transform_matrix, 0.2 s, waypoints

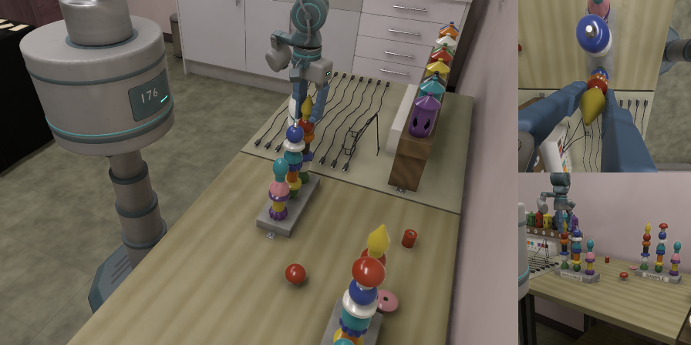R 532 126 234, 0 0 -100, -97 25 0, 30. Base. Camera 829 -688 731, -36 69 -62, 89 46 0
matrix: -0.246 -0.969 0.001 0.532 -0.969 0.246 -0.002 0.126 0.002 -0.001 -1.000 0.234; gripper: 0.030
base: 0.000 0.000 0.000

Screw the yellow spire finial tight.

matrix: -0.685 -0.729 -0.001 0.534 -0.729 0.685 -0.003 0.132 0.003 -0.001 -1.000 0.233; gripper: 0.000
